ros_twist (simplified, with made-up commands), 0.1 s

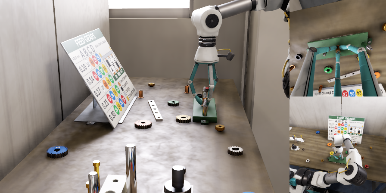R 404 -331 932, 0 0 -100, 64 77 0, 12, tips 0 -11 199, 11 6 200, -11 7 199. Base. Camera 429 957 1324, 14 -95 -28, -99 -15 -1

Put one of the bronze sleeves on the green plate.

twist: {linear: {x: 0.000, y: 0.000, z: 0.000}, angular: {x: 0.00, y: 0.00, z: 0.00}}
gripper: {position: 0.000}
thumb: {thumb_x: 0.000, thumb_y: 0.035, thumb_z: -0.018}
index: {index_x: -0.042, index_y: -0.022, index_z: -0.020}
middle: {middle_x: 0.036, middle_y: -0.024, middle_z: -0.020}
cmd_vel: {linear: {x: 0.000, y: 0.000}, angular: {z: 0.00}}
